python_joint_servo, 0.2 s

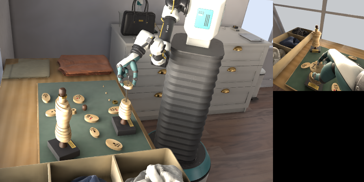R joints 33 2 95 -15 -84 63, 614 -282 256, 42 28 -87, 54 -84 -1, 24, tips 15 20 124, 15 72 125, 6 45 63, -10 43 56, -22 42 51. Torso joints 382. Base. Camera 1707 -57 822, -87 -14 -47, -22 97 11
arm.servo_j([0.570, 0.036, 1.662, -0.259, -1.461, 1.103])
arm.gripper.move(0.024)
arm.move_thumb(0.015, 0.020, 0.124)
arm.move_index(0.015, 0.072, 0.125)
arm.move_middle(0.006, 0.045, 0.063)
arm.move_ring(-0.010, 0.043, 0.056)
arm.move_little(-0.022, 0.042, 0.051)
torso.move(0.382)
base.move(0.000, 0.000, 0.000)

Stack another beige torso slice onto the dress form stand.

arm.servo_j([0.501, 0.034, 1.614, -0.267, -1.348, 1.136])
arm.gripper.move(0.009)
arm.move_thumb(0.017, 0.045, 0.118)
arm.move_index(0.019, 0.047, 0.118)
arm.move_ring(-0.011, 0.042, 0.056)
arm.move_little(-0.021, 0.042, 0.051)
